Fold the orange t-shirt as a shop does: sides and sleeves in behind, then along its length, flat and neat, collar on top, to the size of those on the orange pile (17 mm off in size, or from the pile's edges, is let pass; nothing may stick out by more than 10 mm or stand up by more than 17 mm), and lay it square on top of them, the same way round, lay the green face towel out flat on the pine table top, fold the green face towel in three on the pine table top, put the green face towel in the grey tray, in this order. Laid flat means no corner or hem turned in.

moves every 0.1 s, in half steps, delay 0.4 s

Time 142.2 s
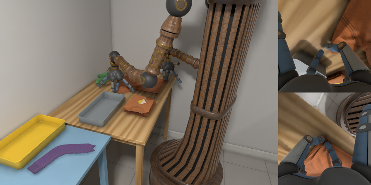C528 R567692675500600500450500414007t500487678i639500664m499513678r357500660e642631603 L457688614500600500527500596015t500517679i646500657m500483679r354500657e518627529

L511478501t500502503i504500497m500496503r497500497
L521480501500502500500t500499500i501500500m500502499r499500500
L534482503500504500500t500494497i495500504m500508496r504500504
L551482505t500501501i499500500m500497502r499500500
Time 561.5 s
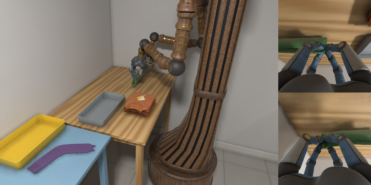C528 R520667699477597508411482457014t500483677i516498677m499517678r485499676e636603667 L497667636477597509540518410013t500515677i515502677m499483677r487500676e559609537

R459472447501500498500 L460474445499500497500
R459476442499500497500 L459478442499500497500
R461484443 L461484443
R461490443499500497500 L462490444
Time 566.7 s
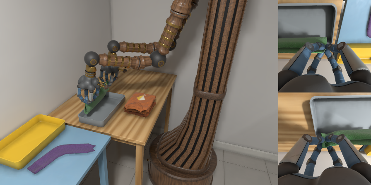C528 R447659581480598507411485458010t500486676i516498678m499516678r486498676e558593616 L424659518480598507541515410011t500514677i513502677m498484677r488499676e533603556

hold
hold
hold
R502504501 L502502501e491496509
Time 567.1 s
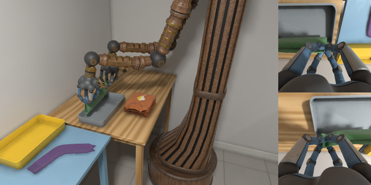C528 R447659581480598507411485458010t500486676i516498678m499516678r486498676e558593616 L424659518480598507541515410011t500514677i513502677m498484677r488499676e533603556

R501508503 L501506503
R498510504 L500510504
R498510504 L501512503
R499512502 L502512501
R499516502 L502514501
R501516503 L501516503
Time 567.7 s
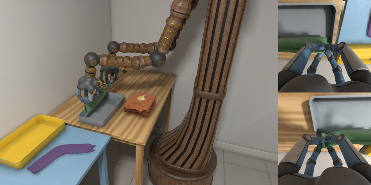C528 R447661581480598507411485458010t500486676i516498678m499516678r486498676e558593616 L424660518480598507541515410011t500514677i513502677m498484677r488499676e533603557

R501518503 L501516503
R501520503 L504518502
R501520503502498501500 L504518502
R504520502 L502518501
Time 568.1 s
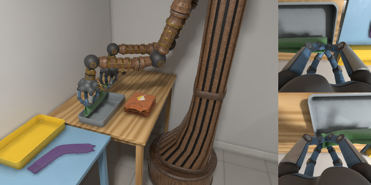C528 R446664582480598507411485458010t500486676i516498678m499516678r486498676e557593616 L424664518481598507541515410011t500514677i513502677m498484677r488499676e533603556

R502520501 L504520502
R504522502 L506520501
R504522500 L507522499
R507522499 L510520498e496498503
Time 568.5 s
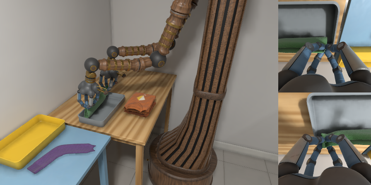C528 R445669582480598507411485457010t500486676i516498678m499516678r486498676e556593616 L423669519480598507541515410011t500514677i513502677m498484677r488499676e533603555

R509522500 L512518497500500500500
R512520499498500499500 L514514498
R514516498499500497500 L518512495499500497500
R518512495499500497500 L520510496498500495500
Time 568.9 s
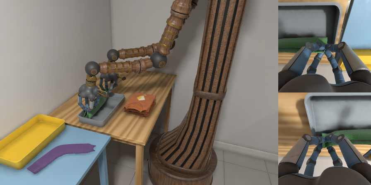C528 R446674582480598508411485457010t500486676i516498678m499516678r486498676e556592616 L424673518481598507541515410011t500514677i513502677m498484677r488499676e534604554

R520510494497500496500 L520510494
R522510495497500496500 L520510494499500497500m502506497
R520508494497500496500t500501500 L520508494497500496500r503501499
R518506495498500495500 L517508497498500495500
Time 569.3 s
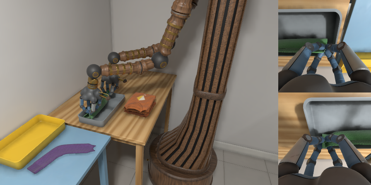C528 R448679581482598507411486457010t500486676i516498678m499516678r486498676e556592616 L427677517482598507541514410011t500514677i513502677m498484677r488499676e536604553

R515506496 L514508498
R515506496500500496500 L512506497499500497500
R515506496498500495500 L513504495497500496500
R512502497 L512504497
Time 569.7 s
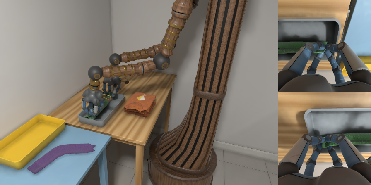C528 R452681580484599506410488457010t500486676i516498678m499516678r486498676e558593616 L431680516484599506541512410011t500514677i513502677m499484677r488499676e539605551

R509502500499500497500 L512502499499500497500
R506500501
L504498502
hold
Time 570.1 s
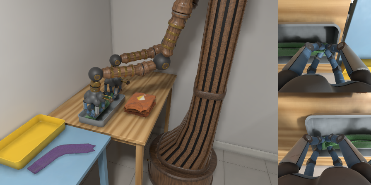C528 R455683579488599505410491457010t500486676i516498678m499516678r486498676e558593616 L433682515488599504542509410011t500514677i513502677m499484677r488499676e539605551

hold
R506498496496500498500 L508500502499500497500
R510498494495500496500t500499501i496502498m501496498r501502500e494494488 L514500502497500492500t500499499i498498498m501503498r500501499
R511498496497500492500t500495502i502502500m501501500r496502502 L514500502497500492500t500504500i504498500m501498500r494501501
R509500495497500492500t500493502i505502501m501505501r493502503 L510500503497500492500t500505501i506498501m501496501r492501502
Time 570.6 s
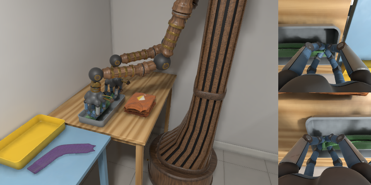C528 R456684578489599505410492457010t500486676i516498678m499516678r486498676e558593616 L434683515489599504542509410011t500514677i513502677m499484677r488499676e539605550

R506500496497500492500t500491502i508502501m500507501r490502503 L510502503495500491500t500509502i510498502m501492502r488500503
R506500496497500492500t500496501i506502501m500505500r493501502 L509500504495500491500t500505502i507498502m501494502r493500502
R506498496497500492500t500495500i507501500m500506500r493500500 L509498504497500492500t500506501i508499501m500493501r493500501
R507498495495500491500t500498500i503500500m500503500r498500500 L507498503497500492500t500502500i503500500m500497500r498500500
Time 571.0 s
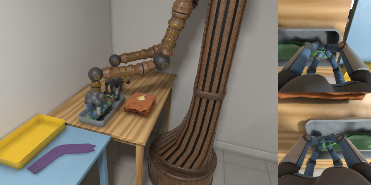C528 R457684577493600502410495458015t500483678i517498678m500518679r484499677e557593615 L437683515494600503542505410014t500517677i515502677m499483677r485500676e539605551

R506498496495500491500t500494500i505500500m500505500r495500500 L507500503497500492500t500505500i506500500m500494500r495500500
R506498496497500492500t500497500i502500500m500503500r497500500 L506498505497500492500t500502500i502500500m500498500r498500500
R504498495498500495500t500494500i505500500m500505500r494500500 L506498505496500494500t500506500i506500500m500494500r494500500
R504498495498500495500t500498500i503500500m500503500r497500500 L507498503498500495500t500502500i502500500m500498500r497500500
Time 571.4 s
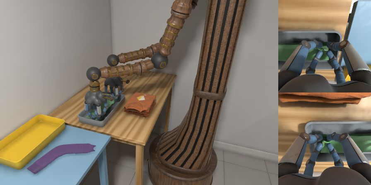C528 R458684576499600500409499457027t500477679i524500679m500524679r476500679e554590613 L438684515499600501542501409028t500523679i523500679m500477679r476500679e536604553

R505498498498500495500t500496500i505500500m500505500r496500500 L507498503498500495500t500505500i505500500m500495500r495500500
R504496497m500503500 L506498505t500502500i502500500m500498500r497500500
R504498497499500497500t500496500i504500500m500504500r496500500 L505498504499500497500t500504500i504500500m500496500r496500500
R504498497497500496500 L505498504499500497500t500502500
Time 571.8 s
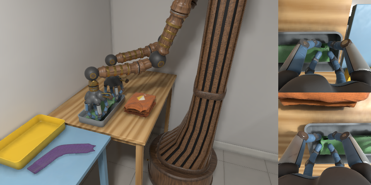C528 R459684575505600498410504457039t500470679i529500678m500529679r471500679e551588612 L439684516506600498542496409039t500529679i529500679m500471679r471500679e533603554

R504496497t500497500i503500500m500503500r497500500 L503496504499500497500t500503500i504500500m500496500r497500500
R504498500501500498500 L503496504
L503498504r498500500
Lt500501500
